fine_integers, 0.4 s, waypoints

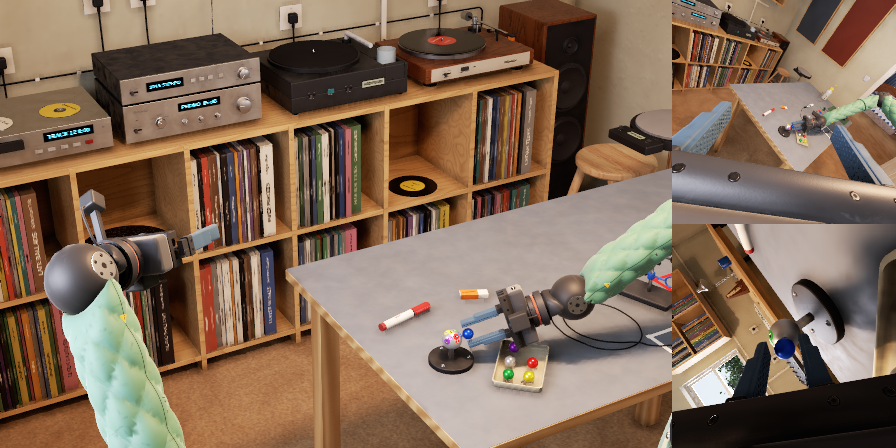R 583 -522 66, 83 44 -34, -42 11 -90, 32. L 843 74 511, -1 -98 -20, -96 -5 29, 110. Camera 107 1154 1185, 37 -81 -45, -91 -41 -1
58279,-52202,6590,-15004,12439,-5286,3193,84277,7386,51108,14960,-11142,9002,11000

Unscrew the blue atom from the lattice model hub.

58284,-52187,6544,-15019,12449,-5275,1393,84272,7403,51112,14948,-11145,9018,11000
